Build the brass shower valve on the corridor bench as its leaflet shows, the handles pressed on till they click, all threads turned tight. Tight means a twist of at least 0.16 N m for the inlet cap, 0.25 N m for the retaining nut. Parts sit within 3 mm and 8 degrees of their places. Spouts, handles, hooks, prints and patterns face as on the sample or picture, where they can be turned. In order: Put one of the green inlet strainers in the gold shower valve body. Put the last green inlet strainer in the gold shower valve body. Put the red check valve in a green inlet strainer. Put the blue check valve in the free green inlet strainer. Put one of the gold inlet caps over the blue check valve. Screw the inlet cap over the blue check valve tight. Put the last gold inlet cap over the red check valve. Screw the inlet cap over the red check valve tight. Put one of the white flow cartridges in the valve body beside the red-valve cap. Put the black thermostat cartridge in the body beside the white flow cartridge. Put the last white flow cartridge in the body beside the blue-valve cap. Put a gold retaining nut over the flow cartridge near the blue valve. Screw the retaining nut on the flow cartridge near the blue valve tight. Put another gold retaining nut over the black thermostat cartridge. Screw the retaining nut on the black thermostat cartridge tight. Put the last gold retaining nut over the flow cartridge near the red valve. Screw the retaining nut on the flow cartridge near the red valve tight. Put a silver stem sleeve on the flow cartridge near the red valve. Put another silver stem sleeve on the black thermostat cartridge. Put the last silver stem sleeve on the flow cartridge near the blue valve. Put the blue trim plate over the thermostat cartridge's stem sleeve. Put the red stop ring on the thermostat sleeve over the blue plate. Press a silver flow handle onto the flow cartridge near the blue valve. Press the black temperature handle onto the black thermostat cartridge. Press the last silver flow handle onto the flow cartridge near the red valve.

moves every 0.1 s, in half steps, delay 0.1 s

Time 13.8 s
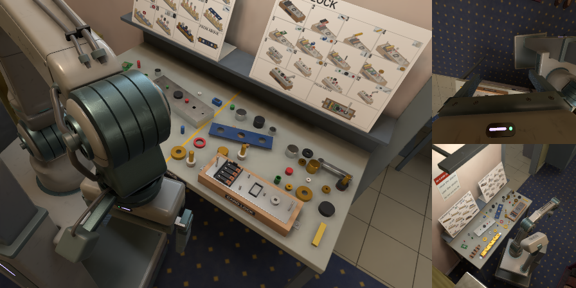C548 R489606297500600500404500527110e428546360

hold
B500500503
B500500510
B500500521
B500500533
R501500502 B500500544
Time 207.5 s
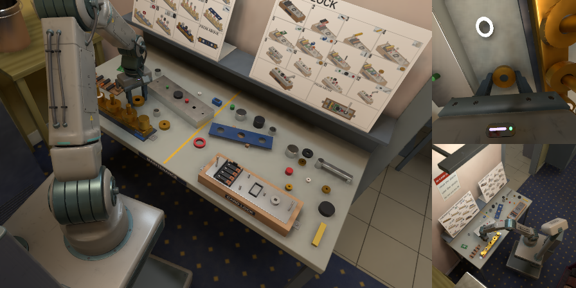C548 R447685459500600499426499433049e438569394

R492414498500482500500
R479400495500454500500
R466402491500426500500
R458424489500404500500
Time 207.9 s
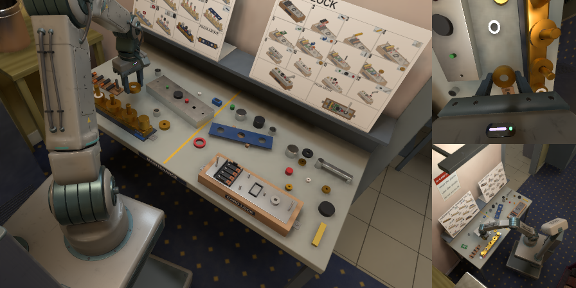C548 R444668459500600499443500418049e438563386

R452450488500394500500
R452474488500392500500
R449486487500390500500e500492488
R449494487500390500500
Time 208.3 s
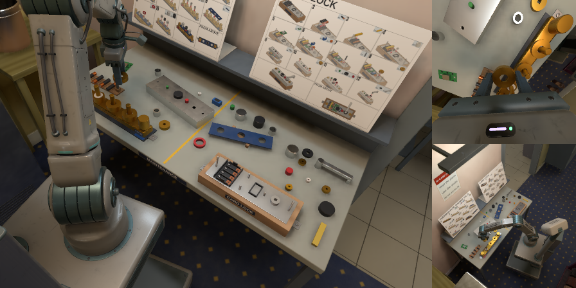C548 R435658456500600500514500401049e441558379

R449500487500390500500
R452502488500392500500
R452504488500392500500
R452506488500394500500
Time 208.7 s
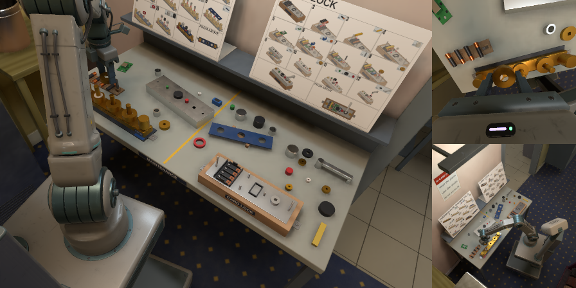C548 R424658454501600500579500439049e441557378

R455510488500402500500
R466516491500424500500
R477520495501448502500
R489514497499474503500
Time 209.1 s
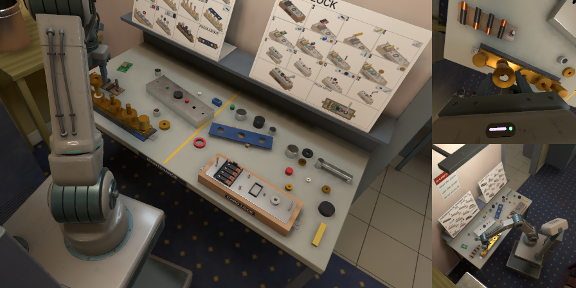C548 R416661451501600501600500497049e442558379

hold
R500500500500500500500
hold
hold
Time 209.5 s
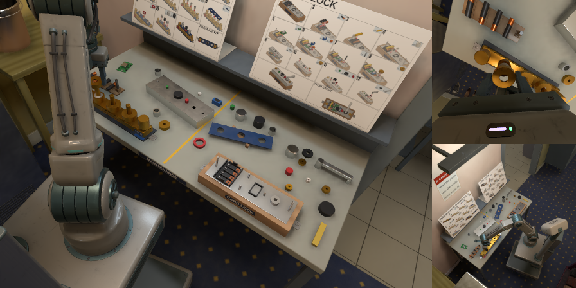C548 R415662451500600500600500505049e443558380

hold
R502508499
R500520500e490504508
R500534500
R500542500
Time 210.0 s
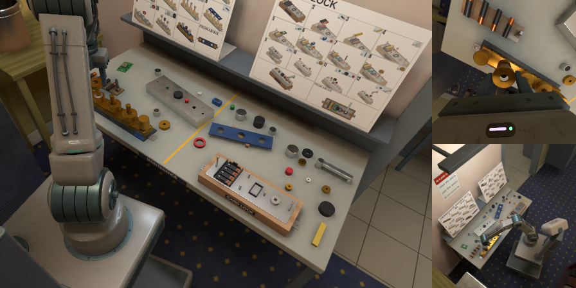C548 R416664451500600500600500504049e442559381

R502544499
R500538500
R500528500
R500518500
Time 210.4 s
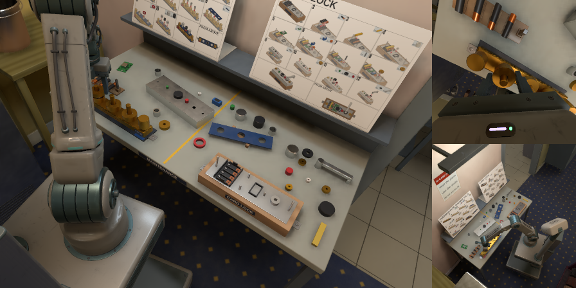C548 R415673451500600500600500504049e441561385

hold
R501508497
hold
R502506499500500500500
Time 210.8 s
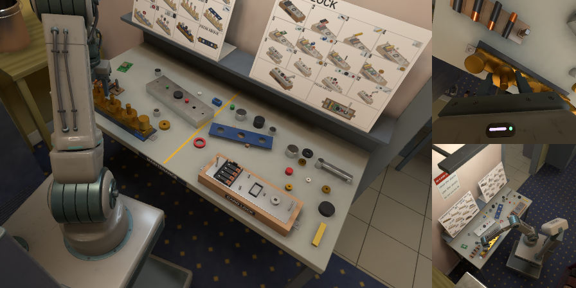C548 R415674451500600501600500504049e441562386

R500502500500508500500
R500502500500546500500
R500502500500588500500
R500502500500614500500
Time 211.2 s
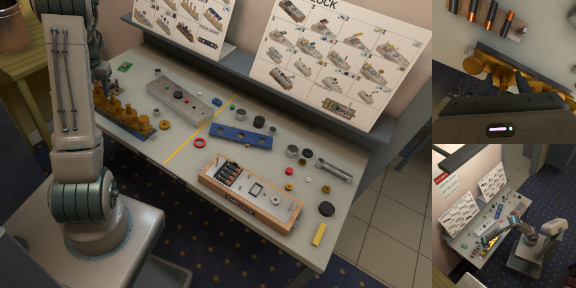C548 R415675451500600500600500492049e440562386

R500502500500620500500e461500492
R500502500500620500500
R498502501500620500500
R498502501500618500500
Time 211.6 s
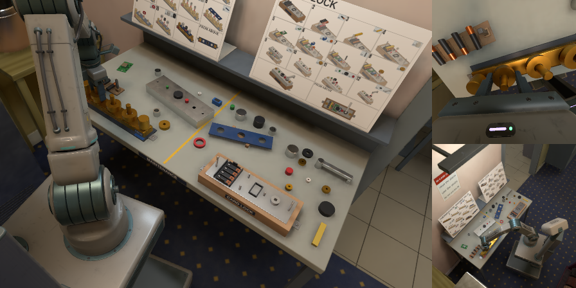C548 R416675451500600500563500422049e433562384

R498502501500618500500
R498502501500618500500
R496502502500620500500e459508493
R496502502500620500500
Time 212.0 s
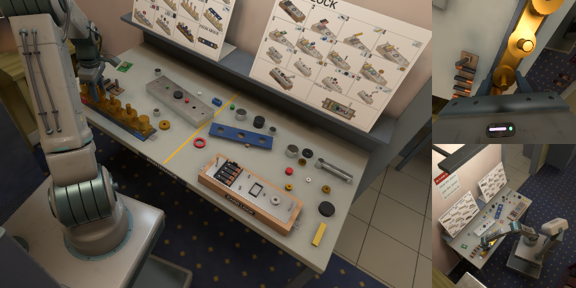C548 R416675451501600500485500401049e427562383

R496502502500620500500
R496502502500618500500
R497502504500618500500
R499502503500620500500e460514494
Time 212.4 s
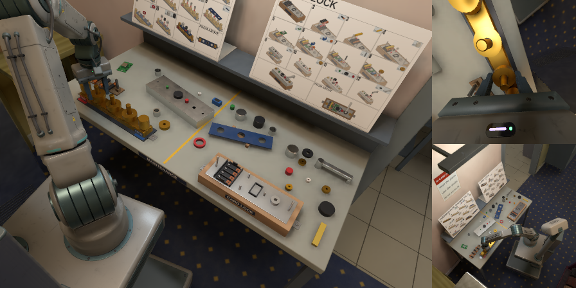C548 R416675451500600499416500445049e420564381

R499502503500620500500
R499502503500620500500
R499502503500620500500
R499502503500620500500e458518494
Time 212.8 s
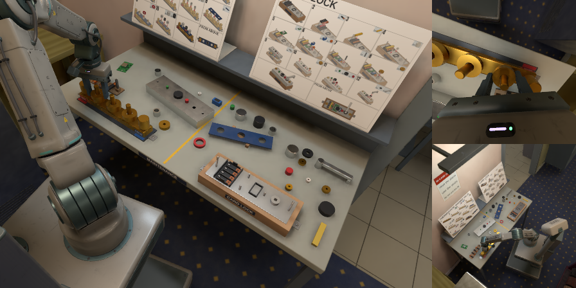C548 R416675451500600499403500526049e413566380

R502502504500618500500
R502502504500618500500
R502502504500620500500e455524493
R501502502500620500500
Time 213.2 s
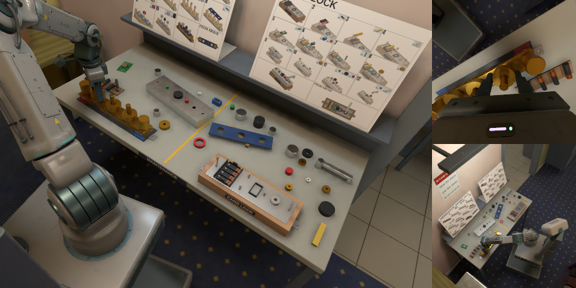C548 R416676451499600499454500589049e405569378

R501502502500620500500
R503502501500620500500
R503502501499620498500e451534495
R503502501499618498500
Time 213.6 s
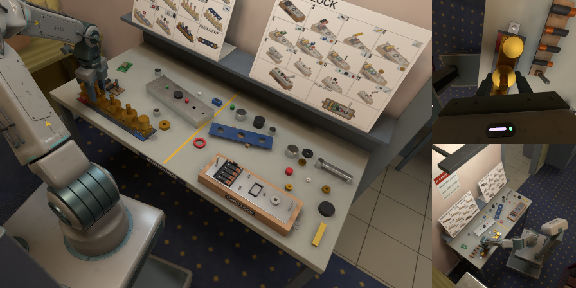C548 R416676451499600500536500593049e396574377

R503502501499618498500
R503502501500620500500e457542496
R502502499500620500500
R502502499500620500500
